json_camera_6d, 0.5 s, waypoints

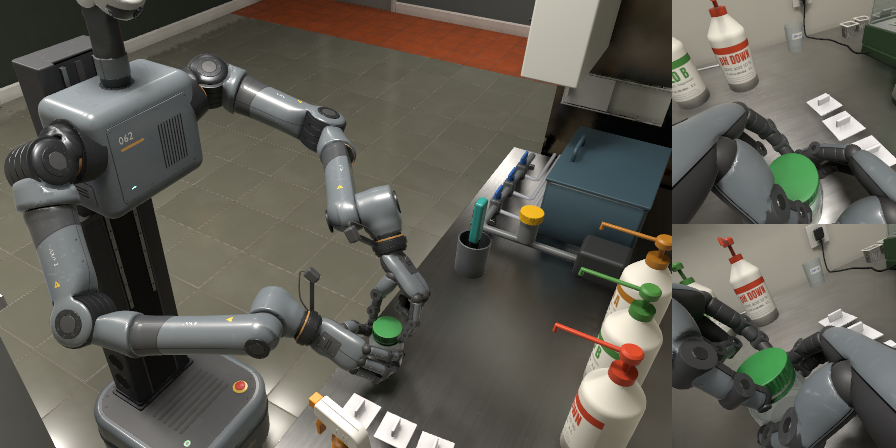R 90 225 1092, 75 15 65, 50 52 -70, 56, tips 17 11 124, 27 84 125, 6 83 124, -15 79 121. L 102 188 1068, -28 92 27, -82 -38 42, 33, tips 18 -9 123, 26 -72 125, 6 -45 63, -14 -43 57. Camera 883, 0 -80 -60
{"right": {"position": [0.090, 0.225, 1.092], "rotation": [0.441, -0.842, -0.310, 0.495, 0.516, -0.699], "gripper": 0.056, "thumb": [0.017, 0.011, 0.124], "index": [0.027, 0.084, 0.125], "middle": [0.006, 0.083, 0.124], "ring": [-0.015, 0.079, 0.121]}, "left": {"position": [0.102, 0.188, 1.068], "rotation": [-0.492, 0.100, -0.865, -0.824, -0.376, 0.424], "gripper": 0.033, "thumb": [0.018, -0.009, 0.123], "index": [0.026, -0.072, 0.125], "middle": [0.006, -0.045, 0.063], "ring": [-0.014, -0.043, 0.057]}}

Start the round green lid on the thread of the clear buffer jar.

{"right": {"position": [0.090, 0.226, 1.092], "rotation": [0.440, -0.842, -0.312, 0.497, 0.517, -0.697], "gripper": 0.041, "thumb": [0.020, 0.045, 0.116], "index": [0.025, 0.064, 0.122], "middle": [0.006, 0.071, 0.122], "ring": [-0.016, 0.076, 0.120]}, "left": {"position": [0.102, 0.192, 1.068], "rotation": [-0.696, -0.011, -0.718, -0.614, -0.509, 0.603], "gripper": 0.018, "thumb": [0.019, -0.025, 0.122], "index": [0.025, -0.056, 0.122], "middle": [0.006, -0.045, 0.063], "ring": [-0.014, -0.043, 0.057]}}
